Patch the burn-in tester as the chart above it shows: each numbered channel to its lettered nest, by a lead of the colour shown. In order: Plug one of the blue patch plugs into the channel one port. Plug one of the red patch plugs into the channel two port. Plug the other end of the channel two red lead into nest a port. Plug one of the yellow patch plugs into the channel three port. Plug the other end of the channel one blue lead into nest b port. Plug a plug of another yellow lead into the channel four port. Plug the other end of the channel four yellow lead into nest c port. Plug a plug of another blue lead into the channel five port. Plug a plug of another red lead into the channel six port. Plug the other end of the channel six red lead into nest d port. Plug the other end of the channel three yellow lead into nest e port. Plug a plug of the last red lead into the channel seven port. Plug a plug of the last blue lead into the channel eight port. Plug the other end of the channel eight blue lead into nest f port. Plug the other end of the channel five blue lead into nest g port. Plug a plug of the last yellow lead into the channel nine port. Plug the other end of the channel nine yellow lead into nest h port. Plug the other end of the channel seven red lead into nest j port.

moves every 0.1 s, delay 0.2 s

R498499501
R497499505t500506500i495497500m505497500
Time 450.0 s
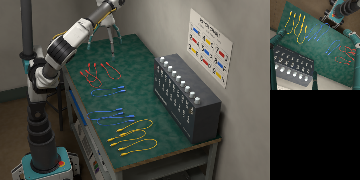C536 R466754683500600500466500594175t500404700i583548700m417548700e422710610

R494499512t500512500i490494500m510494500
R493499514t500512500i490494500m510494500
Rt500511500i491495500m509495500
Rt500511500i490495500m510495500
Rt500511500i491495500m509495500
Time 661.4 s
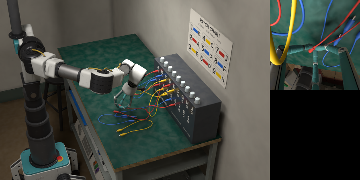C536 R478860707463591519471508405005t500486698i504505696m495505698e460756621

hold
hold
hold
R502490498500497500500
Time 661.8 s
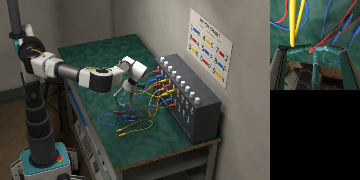C536 R478857707463591518471507405005t500486698i504505696m495505698e460756620

R506480494500494500500e500490501
R512464490500489500500
R515452486500484501500
R519445484500475501500
R520445484500467502500
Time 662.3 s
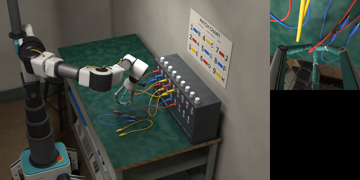C536 R480851704462591516478507403005t500486698i504505696m495505698e460752621

R519450485500461502500
R517455487500458503500
R515460487499458503500e511486530
R514463487499457502500e508486526
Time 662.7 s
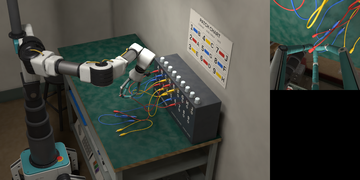C536 R486834698457590502512508401005t500486698i504505696m495505698e462747627

R514464486499457502500e507486524
R513464485499457502500e504480521
R513464484498457502500e500469520
R512465483498457502500e497463518
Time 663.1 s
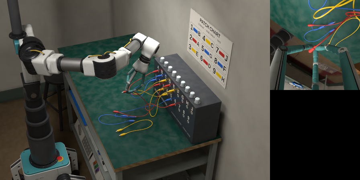C536 R491823692459589482555508417005t500486698i504505696m495505698e465742635

R511464483498457501500e493458514
R510463481498457501500e491464506
R508462479498457501500e486463498
R506461477497457501500e484469489
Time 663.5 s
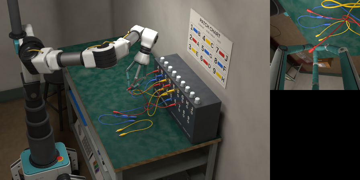C536 R496812686470588463586508451005t500486698i504505696m495505698e463729639

R504459475497458501500e482475479
R501457473497458500500e480482469
R500456471497458500500e477488461
R499455471497457500500e475493456
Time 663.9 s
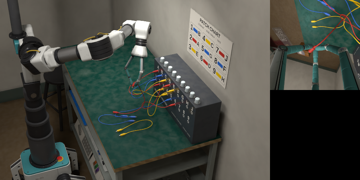C536 R500800677490587452599508495005t500486698i504505696m495505698e458720634

R499455471497457500500e472497452
R499455470497458499500e470502449
R498457470497459499500e468507448
R498459472498462499500
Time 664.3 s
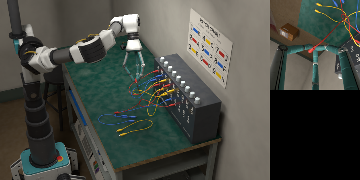C536 R502786668514586450591509540005t500486698i504505696m495505698e449718620

R499466477498468499500
R499473483498476499500
R499483490498485499500
hold
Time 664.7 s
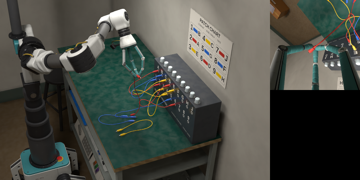C536 R503774659533585458569508572005t500486698i504505696m495505698e440721606

hold
hold
R499498501500500500500
hold
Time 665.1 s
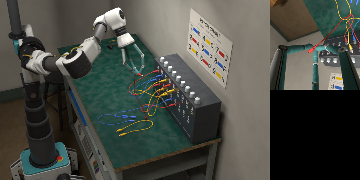C536 R504771657538584461561509578005t500486698i504505696m495505698e438722604

hold
R498499501
hold
hold
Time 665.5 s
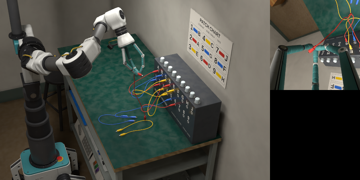C536 R504771657538584461561509578005t500486698i504505696m495505698e438722604

R499490498500493500500
R499479494499486499500
R499467490499478498500
R499459485499472497500
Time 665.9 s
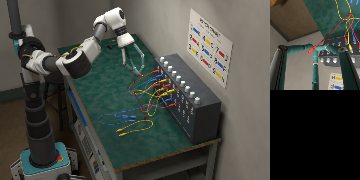C536 R504770657539584462559509580005t500486698i504505696m495505698e437723602

R499456480498468497500
R499455475498466496500
R498457470498465496500
R497459466499465496500
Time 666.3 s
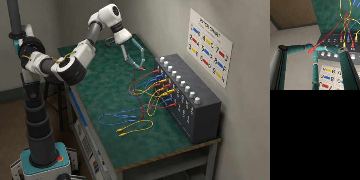C536 R505756652552582477528509595005t500486698i504505696m495505698e430729593

R496462463499465496500
R496464462499466496500
R496468465499469496500
R496474470499474496500
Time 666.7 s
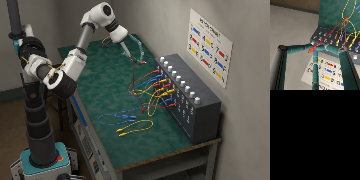C536 R505745644559580495496509599005t500486698i504505696m495505698e421741584

R497482481500483497500
R497490490
hold
hold
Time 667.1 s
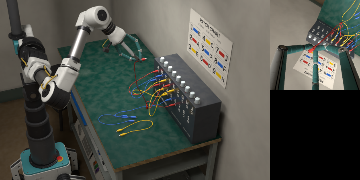C536 R505738635561578512469510595005t500486698i504505696m495505698e417746581

R498498501499500500500
hold
hold
R499498501500500500500
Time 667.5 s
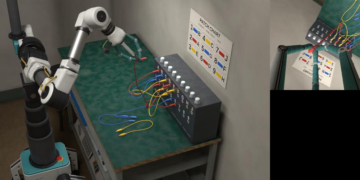C536 R505737635562578512468510594005t500486698i504505696m495505698e416746581

R499498502
R501500508
R505502517
R510504529
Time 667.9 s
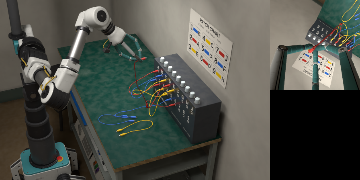C536 R505737636561578512468510594005t500486698i504505696m495505698e417746581

R514506539
R517508546
R519509550
R519509551
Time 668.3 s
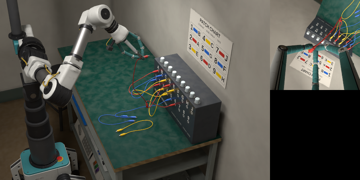C536 R509739646561578512469510594005t500486698i504505696m495505698e420741583

R520509552
R520509552
R519509551
R519509551
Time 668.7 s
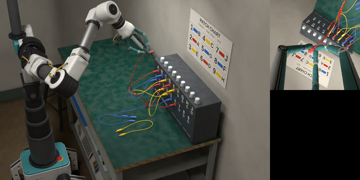C536 R516743662561578512469511594005t500486698i504505696m495505698e427734590

R518509549e521481524
R516508543e518483522
R513506535
R508503523
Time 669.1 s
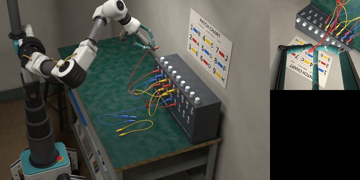C536 R523746677561578512469511594005t500486698i504505696m495505698e435727598

hold
R500499505
hold
hold
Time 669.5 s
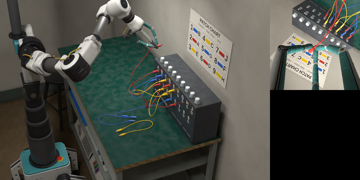C536 R525747683561578512469510594005t500486698i504505696m495505698e437725601

hold
R507497496
R515495491500500499500
R524493485
R529492482500500498500
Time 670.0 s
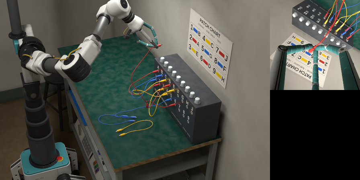C536 R526747682561578512468510594005t500486698i504505696m495505698e438725601

R531491481
R532491480500500498500
R532490480501500498500
R532490480e503500503
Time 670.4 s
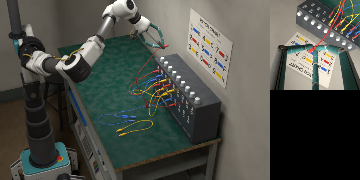C536 R536745676562577512468511594005t500486698i504505696m495505698e439726602

R532490480501500498500e503499504
R532489480500500497500e505498506
R531487480e506498507
R530485480e506497508
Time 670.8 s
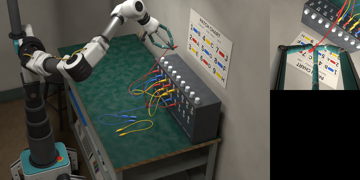C536 R546742670563576513468510594005t500486698i504505696m495505698e440725603

R527481480500501498500e506496509
R524477481500501497500e506493510
R520471482
R517467484500500497500
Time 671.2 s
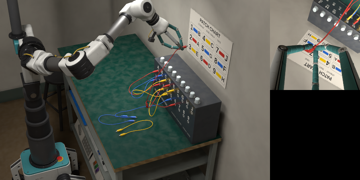C536 R557738663565575513469511594005t500486698i504505696m495505698e442723607

R512463487
R508461490500500497500
R504459493
R502459495
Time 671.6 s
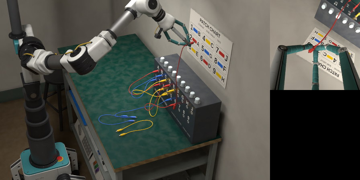C536 R563728658567573513469511594005t500486698i504505696m495505698e443719611

R500460497500500498500e501482517
R499465498
R498475499500500498500
hold
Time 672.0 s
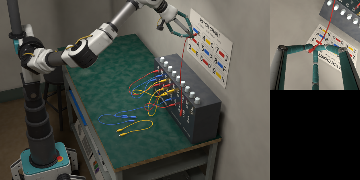C536 R564716656568572513469512594005t500486698i504505696m495505698e444714616

R498493500
hold
hold
R498498501
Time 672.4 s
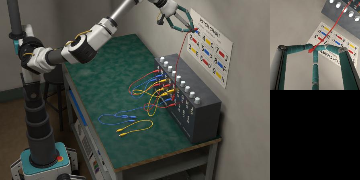C536 R564711656569571513469512594005t500486698i504505696m495505698e444712618

hold
hold
hold
hold
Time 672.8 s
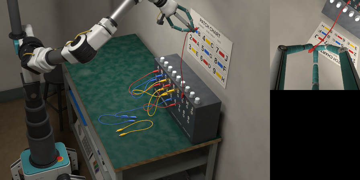C536 R564711656569571513469512594005t500486698i504505696m495505698e444712618

hold
hold
hold
hold
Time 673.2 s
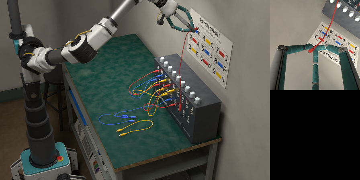C536 R564711656569571513469512594005t500486698i504505696m495505698e444712618

hold
hold
hold
hold
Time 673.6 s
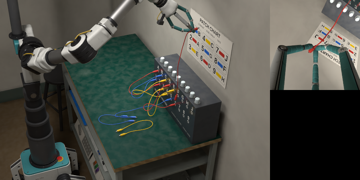C536 R564711656569571513469512594005t500486698i504505696m495505698e444712618

hold
hold
hold
hold
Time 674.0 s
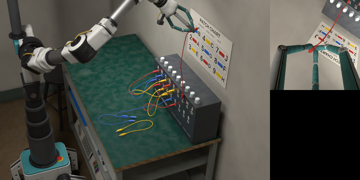C536 R564711656569571513469512594005t500486698i504505696m495505698e444712618

hold
hold
hold
hold
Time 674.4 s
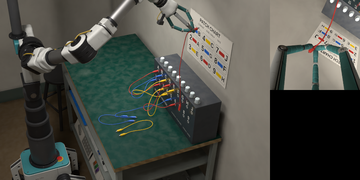C536 R564711656569571513469512594005t500486698i504505696m495505698e444712618

hold
hold
hold
hold
